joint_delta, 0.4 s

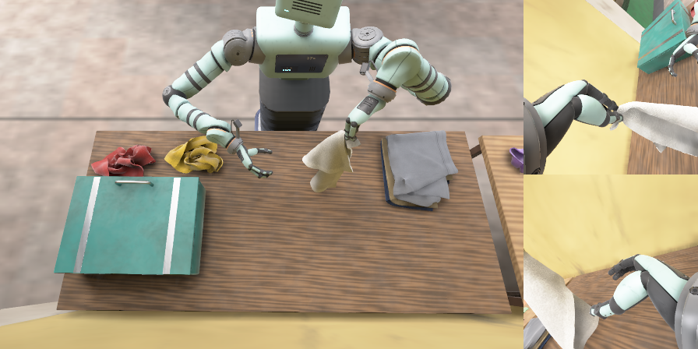R joints 38 64 -20 122 85 -34 87, 514 -117 240, 0 97 -26, 100 0 0, 62, tips 12 2 104, 18 77 105, 4 76 105. L joints 108 55 -35 95 116 -110 51, 533 92 471, 31 0 -95, -67 71 -22, 0, tips 14 -31 106, 18 -45 106, 4 -35 104. Torso joints 180. Base. Camera 872 -132 1135, -33 -1 -94, -1 100 -1

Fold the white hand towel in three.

R500500500501499499502499t500500499i500500500m500499500 L499501500500500500499500t503462479i497525486m501509494 B500500500
